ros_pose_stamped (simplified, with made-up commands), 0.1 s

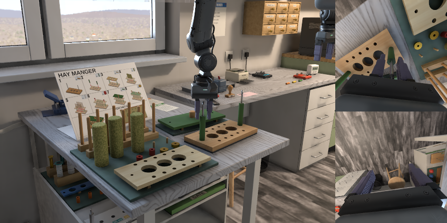R 254 -299 1043, 0 0 -100, 0 100 0, 94. L 289 442 877, 0 1 -100, 56 83 1, 34. Base. Camera -559 1207 1253, 78 -55 -30, -58 -82 0
right_pose: {position: {x: 0.2540, y: -0.2993, z: 1.0431}, orientation: {x: 0.000, y: -1.000, z: 0.001, w: 0.000}}
right_gripper: {position: 0.0940}
left_pose: {position: {x: 0.2887, y: 0.4415, z: 0.8766}, orientation: {x: 0.291, y: 0.957, z: 0.003, w: 0.001}}
left_gripper: {position: 0.0337}
base: {forward: 0.0000, left: 0.0000, turn_left: 0.000}

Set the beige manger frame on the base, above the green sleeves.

right_pose: {position: {x: 0.2541, y: -0.2987, z: 1.0430}, orientation: {x: 0.000, y: -1.000, z: 0.000, w: 0.000}}
left_pose: {position: {x: 0.2887, y: 0.4415, z: 0.9116}, orientation: {x: 0.291, y: 0.957, z: 0.003, w: 0.001}}
